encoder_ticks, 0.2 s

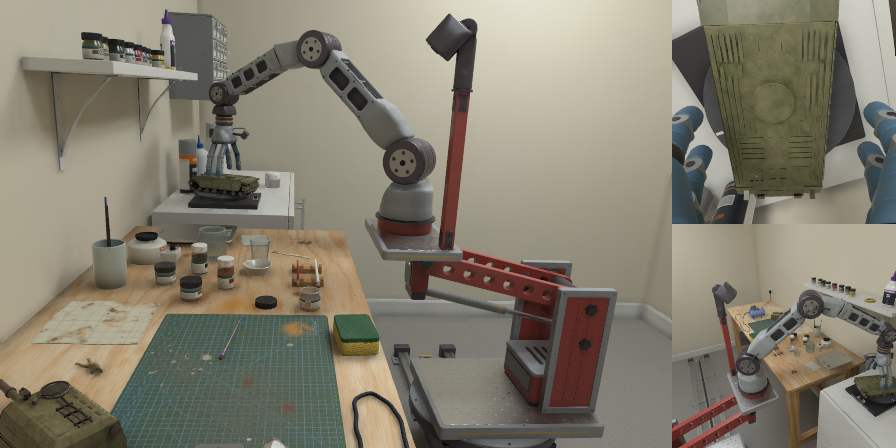R joints 31 41 77 0 61 -100, 871 -341 139, 1 -1 -100, 36 93 -1, 126, tips 18 -72 147, 18 72 147, -18 72 147, -18 -72 147. Torso joints 334. Base. Camera 647 1461 420, -9 -96 -25, -100 8 5
2401,2509,2928,2045,2748,912,126,18,-72,147,18,72,147,-18,72,147,-18,-72,147,334,0,0,2048

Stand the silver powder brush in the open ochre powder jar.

2373,2468,2967,2044,2754,935,111,18,-62,147,18,62,147,-18,62,147,-18,-62,147,334,0,0,2048
